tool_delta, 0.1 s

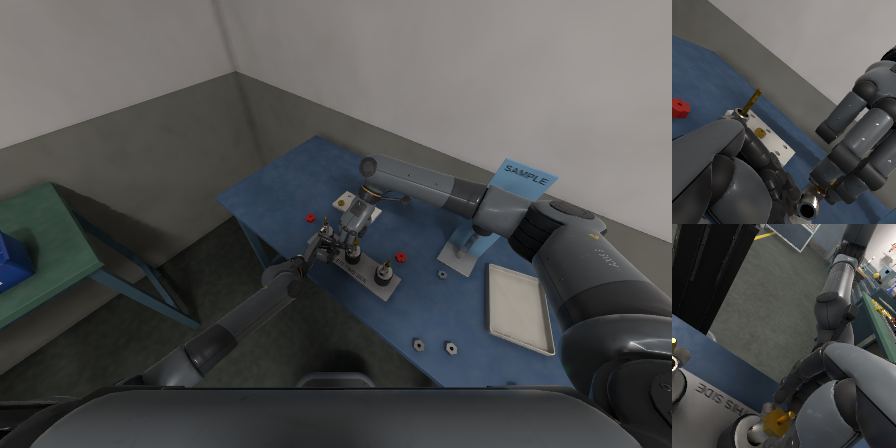R 59 569 386, -1 100 1, -71 0 -70, 32, tips 17 22 123, 26 71 125, 6 71 124, -13 40 66. L 21 611 379, 96 26 9, 9 0 -100, 0, tips 23 -44 81, 24 -47 124, 6 -44 75, -13 -40 67. Base. Head 0 52. Camera 696, 0 79 62, 100 0 0

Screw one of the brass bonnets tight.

R500500501500501448501t500500500i501500500m500500500r500500500 L500500500t500500499i500501500m500500500r500500500 B500500500
